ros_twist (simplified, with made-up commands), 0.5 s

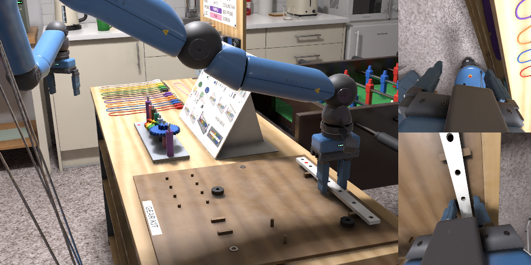R 599 -538 28, 0 0 -100, 94 -34 0, 39. L 350 538 74, 0 0 -100, 60 -80 0, 94. Base. Camera -214 -1207 524, 52 78 -34, 83 -56 -3

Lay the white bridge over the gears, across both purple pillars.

right_twist: {linear: {x: 0.000, y: 0.000, z: -0.001}, angular: {x: 0.00, y: 0.00, z: 0.00}}
right_gripper: {position: 0.000}
left_twist: {linear: {x: 0.000, y: 0.000, z: 0.000}, angular: {x: 0.00, y: 0.00, z: 0.00}}
left_gripper: {position: 0.094}
cmd_vel: {linear: {x: 0.000, y: 0.000}, angular: {z: 0.000}}
